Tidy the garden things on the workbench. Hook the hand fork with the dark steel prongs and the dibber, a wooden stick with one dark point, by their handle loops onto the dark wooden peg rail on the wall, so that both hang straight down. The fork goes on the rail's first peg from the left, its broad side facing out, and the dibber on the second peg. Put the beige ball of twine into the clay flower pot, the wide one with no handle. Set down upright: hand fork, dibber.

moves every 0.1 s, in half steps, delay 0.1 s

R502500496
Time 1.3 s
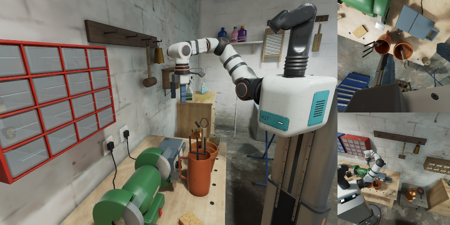C518 R515549441500600500463500593096e567489481

R504500497500502500500
R506502496500508500500
R510504494498516499500
R514506489496522498500
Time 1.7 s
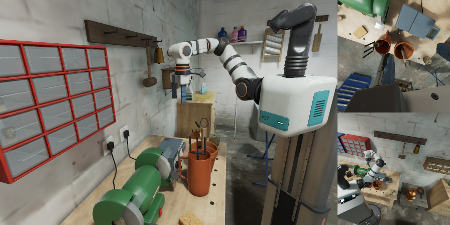C518 R516550441500600500467501594096e567490482

R517508489495528497500
R518508487493532496500
R518510487493534496500
R515508488493534496500
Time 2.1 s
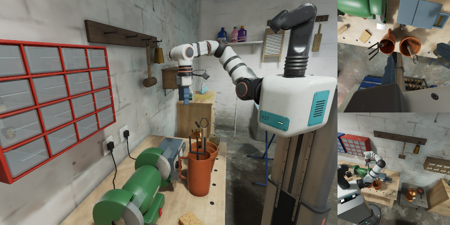C518 R519552439502600495489506599096e568492484

R516506486494534495500
R514506485492534494500
R513506484492534494500
R510504485492534494500
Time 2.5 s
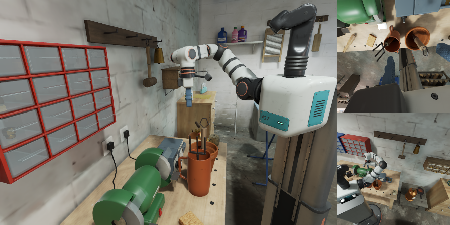C518 R522553436503599488516511598096e568496488

R510504485493532492500
R510504485493532492500
R508504484492534494500
R506502483490534493460
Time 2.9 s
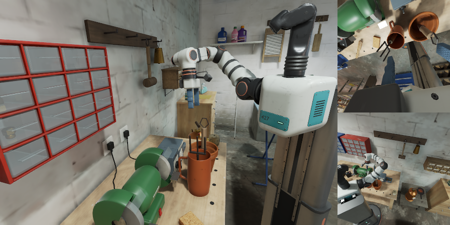C518 R524554433505598482542515590096e567499490

R506502483491534491460
R506502483491532491460
R506500483492532494460
R506500483492534494463
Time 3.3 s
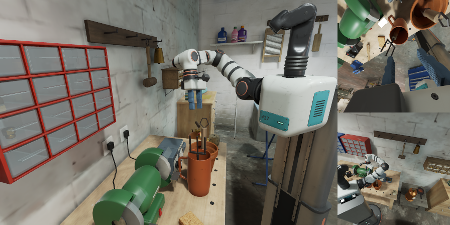C518 R526555430505596474565517574050e567503493

R505500482491534491500
R504500484491532491500
R502500483491532491500
R503500481491534491500
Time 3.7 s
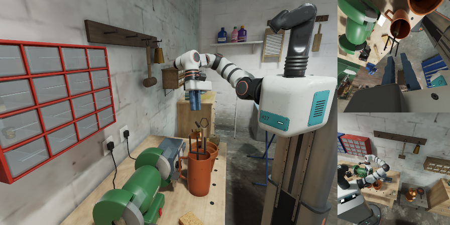C518 R526555427503594467583517554018e566508496

R503500481491534491500
R502500483491532491500
R502500483491532491500
R502498483491534491500
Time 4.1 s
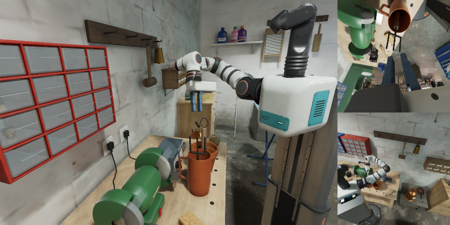C518 R527555424500592460595513529018e566513498

R500498482493534492500
R501498480491532491500
R501498480491532491500
R500498482491534491500
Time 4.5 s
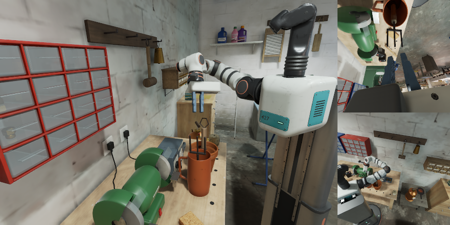C518 R527555420495589455600507503018e565517499

R501500485491532491500
R500498487493528492500
R499498488494520495500
R501500489496514495500
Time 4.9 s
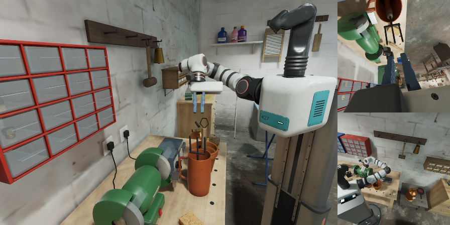C518 R527555418490587452598500480018e565520500

R499500493498508499500
hold
R500498496500500500500
hold
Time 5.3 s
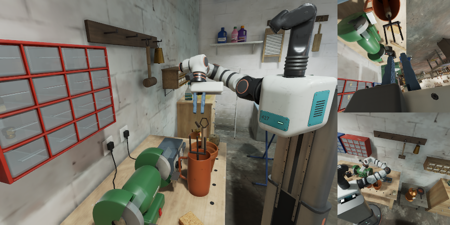C518 R527555417488586451597499475018e564521500

hold
R502504496
R502516496e497526501
R499530497e500536500
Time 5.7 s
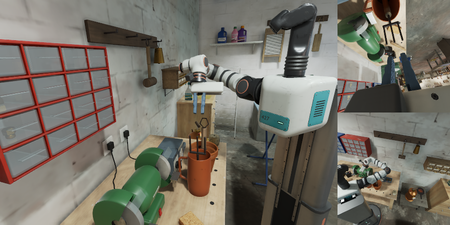C518 R527556417488586451597499475018e564522500

R499544497e497552501
R500550496e493562501
R500544496e495556502
R502536496e497546501
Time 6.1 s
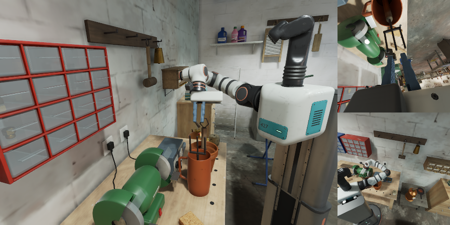C518 R527566417488586451597499475018e563532500

R502532496e500536500
R502532496e500534500
R499534497e500538500
R499536497e500542500
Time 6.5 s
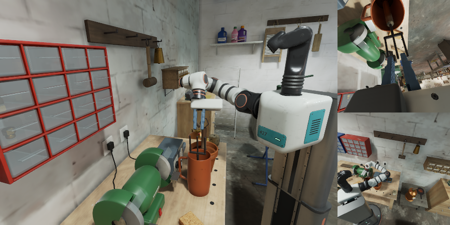C518 R527574417488586451597499475018e563540500

R499534497e503536499
R500524496e507518499
Re505506498
hold
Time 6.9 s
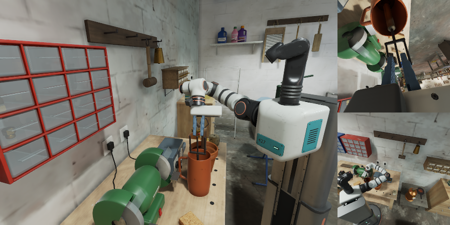C518 R527580417488586451597499475018e564546500

hold
hold
hold
R499506493
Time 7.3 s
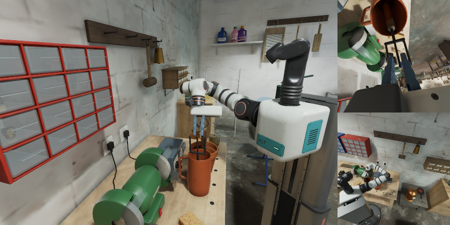C518 R527580417488586451597499475018e564546500

R499514488
R498524483
R496532478
R498536474
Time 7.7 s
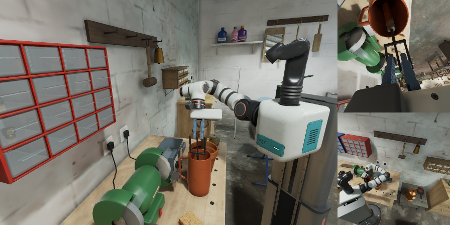C518 R526584415488587451597499475018e564543499

R498536474
R498530477
R500524482
R499514488
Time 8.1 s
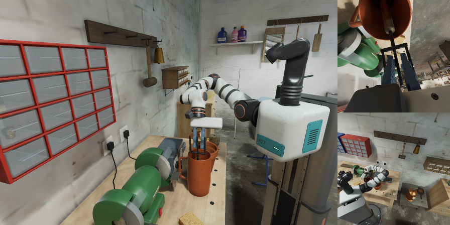C518 R526591410489587452597499475018e563535495

R499506493
R501502494
hold
R502500496
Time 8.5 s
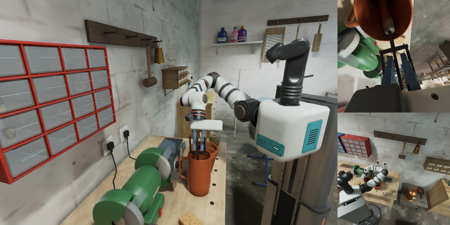C518 R526593409489587451597499475018e562532493

R501500498500500500482
hold
hold
hold
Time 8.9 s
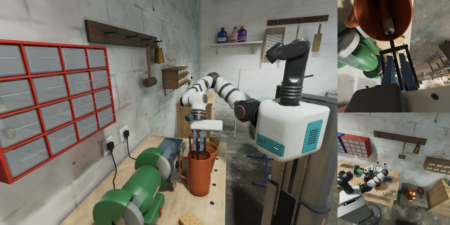C518 R526593409489586451597499475007e562533493

hold
hold
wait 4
R501498494
hold
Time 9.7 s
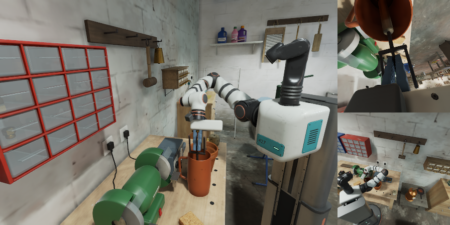C518 R526593409489587451597498475006e562533493

hold
R500500496
hold
hold
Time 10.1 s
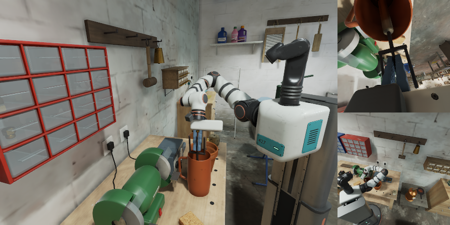C518 R526593409489587451597499475006e562531493

R501494498
R502486501
R501472507498502499500
R500458513497506496500
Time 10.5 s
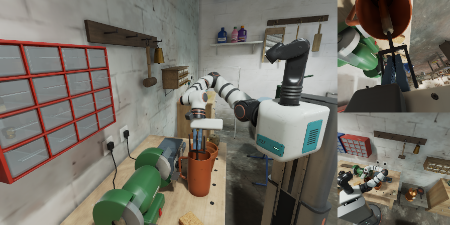C518 R526591410489587451597498475006e562532493

R493438519496514495500
R487422520495520493500
R482408522493524492500
R475402523491530491500
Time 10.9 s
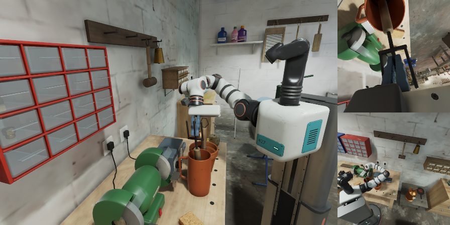C518 R524576415488585450593492464006e566535497

R474400525488532492500
R474402525487532491500
R475408523485532490500
R474416520484532492500
